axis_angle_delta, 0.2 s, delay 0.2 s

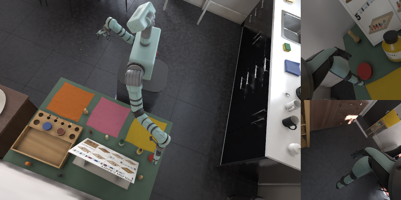R 378 -252 922, -16 0 -99, 99 0 -16, 81, tips 13 -10 103, 18 89 104, 3 90 105. L -242 627 874, 0 -1 -100, 3 -100 1, 78, tips 12 6 104, 18 -85 106, 3 -84 106. Base. Camera 4 854 2214, -9 -44 -89, -97 -17 19

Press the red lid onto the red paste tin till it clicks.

right position: 0.0 0.0 0.0
left position: -0.1 0.0 -1.3; rotation: 0.98 0.17 -0.01 0.5; gripper: 7.7; middle: 0.0 0.0 0.0
